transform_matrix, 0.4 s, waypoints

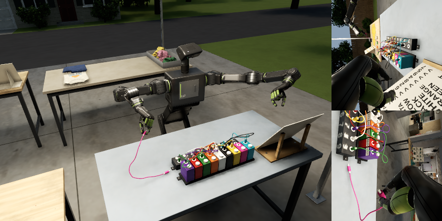R 547 -463 258, 43 -35 -83, 61 79 -1, 1, tips 16 34 124, 16 56 126, 7 45 63, -10 43 56, -22 42 51. L 602 376 274, 66 -29 -70, 40 92 0, 13, tips 15 -27 124, 16 -66 126, 7 -44 74, -10 -40 66, -21 -39 59. Base. Camera 1524 -659 935, -83 27 -49, 33 94 -4
right matrix: -0.661 0.612 0.435 0.547 0.504 0.791 -0.346 -0.463 -0.556 -0.010 -0.831 0.258; gripper: 0.001; thumb: 0.016 0.034 0.124; index: 0.016 0.056 0.126; middle: 0.007 0.045 0.063; ring: -0.010 0.043 0.056; little: -0.022 0.042 0.051
left matrix: -0.641 0.398 0.656 0.602 0.277 0.917 -0.286 0.376 -0.716 -0.002 -0.698 0.274; gripper: 0.013; thumb: 0.015 -0.027 0.124; index: 0.016 -0.066 0.126; middle: 0.007 -0.044 0.074; ring: -0.010 -0.040 0.066; little: -0.021 -0.039 0.059
base: 0.000 0.000 0.000

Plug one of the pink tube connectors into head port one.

right matrix: -0.696 0.551 0.460 0.506 0.455 0.835 -0.310 -0.451 -0.555 -0.007 -0.832 0.344; gripper: 0.000; thumb: 0.017 0.049 0.120; index: 0.019 0.042 0.120; middle: 0.007 0.044 0.064
left matrix: -0.641 0.398 0.656 0.602 0.276 0.918 -0.287 0.376 -0.716 -0.003 -0.698 0.274; thumb: 0.015 -0.028 0.124; index: 0.015 -0.067 0.125; little: -0.021 -0.039 0.060
